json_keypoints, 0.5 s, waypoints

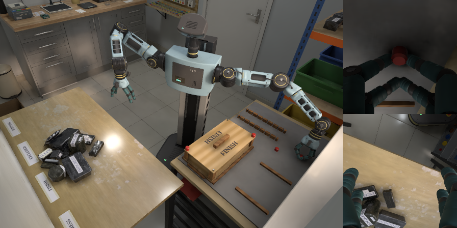R 363 -303 1007, 0 0 -100, 0 100 0, 112, tips 19 -66 131, 19 66 131, -19 66 131, -19 -66 131. L 210 740 832, 31 -13 -94, 39 92 0, 14, tips 18 14 129, 19 -16 130, -19 -5 126, -19 5 126. Base. Camera 1281 399 1850, -70 -29 -65, -41 91 3
{"right": {"points": [363.7, -303.2, 1126.6, 363.5, -369.0, 1006.6, 363.4, -237.3, 1006.6], "thumb": [18.6, -65.8, 131.2], "index": [18.6, 65.7, 131.2], "middle": [-18.6, 65.7, 131.2], "ring": [-18.6, -65.7, 131.2]}, "left": {"points": [173.0, 756.1, 945.4, 217.0, 755.8, 832.5, 203.7, 724.4, 832.5], "thumb": [18.3, 14.3, 129.2], "index": [18.6, -16.0, 130.3], "middle": [-18.6, -4.7, 126.2], "ring": [-18.6, 5.0, 126.1]}, "base": [0.0, 0.0, 0.000]}

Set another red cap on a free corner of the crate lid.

{"right": {"points": [363.5, -303.2, 1126.7, 363.3, -368.8, 1006.6, 363.2, -237.1, 1006.9]}, "left": {"points": [178.9, 749.7, 971.5, 220.1, 742.9, 858.6, 212.3, 724.5, 858.6], "thumb": [18.2, -6.2, 119.7], "index": [18.6, 17.4, 110.8], "middle": [-18.6, 16.7, 112.8], "ring": [-18.6, -16.9, 112.7]}}
